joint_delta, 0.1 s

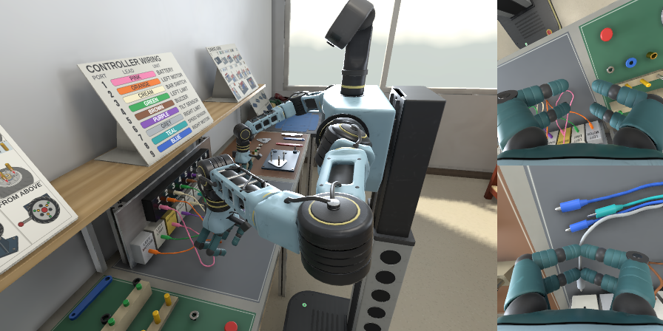R joints 69 57 -91 95 76 -72 -45, 474 -287 43, 1 0 -100, 9 100 0, 0, tips 19 -5 110, 19 7 110, -19 8 109, -19 -7 109. L joints 109 94 -116 135 84 -86 -71, 328 329 172, 0 0 -100, 39 92 0, 26, tips 19 21 109, 19 -21 109, -19 -21 109, -19 21 109. Torso joints 736. Base. Camera 104 810 660, 27 -86 -44, -96 -28 -4

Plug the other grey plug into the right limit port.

R491479498456510511429500t500510492i500485487m500487489r500512489 L500499500499500500500501t500500500i500500499m500500500r500500500 B500500500
